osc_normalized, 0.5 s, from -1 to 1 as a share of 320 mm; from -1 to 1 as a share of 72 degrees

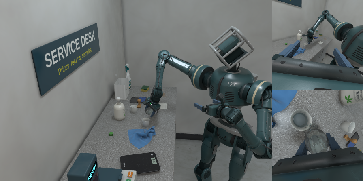R 356 -450 84, 6 -43 -90, 17 -88 44, 56. L 379 85 372, -23 -97 -10, -97 23 -4, 110. Camera 1342 832 958, -52 -76 -39, -82 58 -4

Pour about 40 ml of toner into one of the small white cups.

[-0.016, -0.053, 0.025, 0.024, -0.011, -0.090, 0.14, 0.000, 0.000, 0.000, 0.000, 0.000, 0.000, -1.00]
